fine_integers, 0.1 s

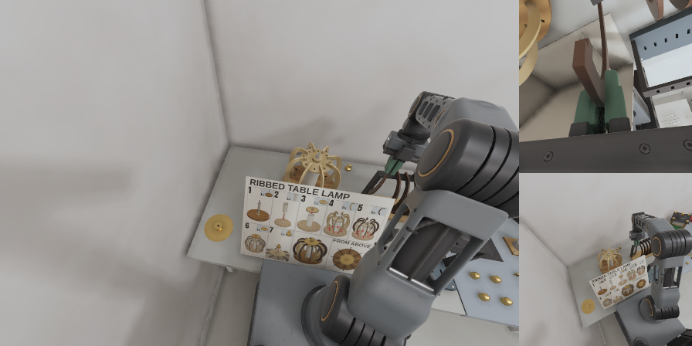R 465 -156 264, -25 8 -97, -30 -95 0, 5. Base. Camera 14 179 737, 61 10 -79, 17 -99 0
46541,-15570,26403,-30413,4706,4023,453,0,0,0

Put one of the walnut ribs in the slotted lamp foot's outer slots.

48128,-10930,30395,-28762,9496,3852,47,1,-4,1
